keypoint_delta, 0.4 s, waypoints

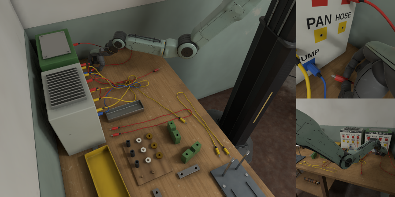R -315 811 960, -28 91 -30, -73 0 69, 0, tips 21 43 128, 26 67 131, 8 54 75, -14 52 67. Base. Camera 827, 0 74 67, 100 1 0

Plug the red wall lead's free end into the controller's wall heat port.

R512419488487502513493502518t503515493i502486492m500500501r500500500 B500500500
